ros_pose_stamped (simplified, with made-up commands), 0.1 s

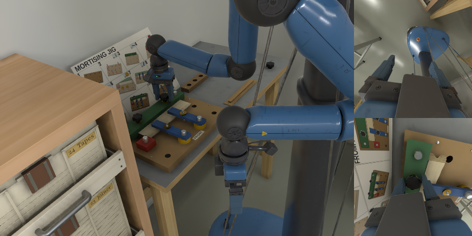R 374 -337 878, 0 0 -100, -97 24 0, 46. L 139 216 925, 0 0 -100, 0 -100 0, 94. Base. Camera 180 807 1596, 11 -81 -58, -99 -6 -11
right_pose: {position: {x: 0.3737, y: -0.3369, z: 0.8784}, orientation: {x: 0.615, y: -0.788, z: 0.000, w: 0.002}}
right_gripper: {position: 0.0463}
left_pose: {position: {x: 0.1393, y: 0.2161, z: 0.9247}, orientation: {x: -1.000, y: 0.000, z: 0.000, w: 0.000}}
left_gripper: {position: 0.0940}
base: {forward: 0.0000, left: 0.0000, turn_left: 0.000}

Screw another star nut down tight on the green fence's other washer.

right_pose: {position: {x: 0.3738, y: -0.3370, z: 0.8781}, orientation: {x: 0.793, y: -0.609, z: 0.001, w: 0.001}}
left_pose: {position: {x: 0.1393, y: 0.2163, z: 0.9246}, orientation: {x: -1.000, y: 0.000, z: 0.000, w: 0.000}}
base: {forward: 0.0001, left: 0.0002, turn_left: 0.000}
